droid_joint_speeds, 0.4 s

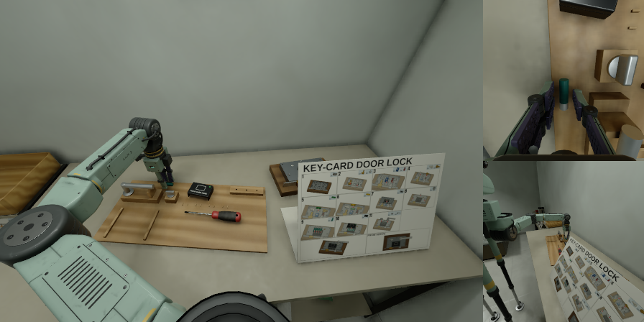R joints -63 91 91 79 -91 -90 85, 778 241 792, 0 0 -100, -98 19 0, 28. Torso joints 617. Base. Camera 240 -9 1354, 74 -8 -66, -10 -99 0

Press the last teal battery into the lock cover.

[0.00, 0.00, 0.00, 0.00, 0.00, 0.01, 0.00, 0.94, 0.001, 0.000, 0.000, 0.000]
